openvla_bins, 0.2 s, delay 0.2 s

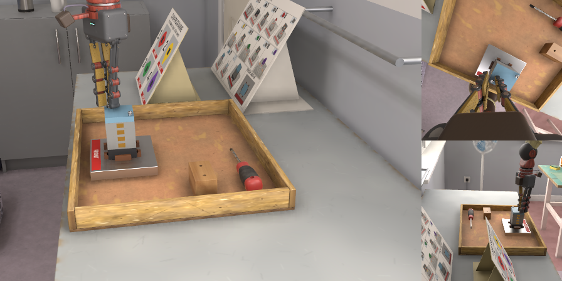R -203 -88 1104, 0 92 39, 64 30 -71, 15. Base. Camera 494, 0 -92 -40

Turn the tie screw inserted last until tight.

127 128 128 128 46 92 30 128 128 128
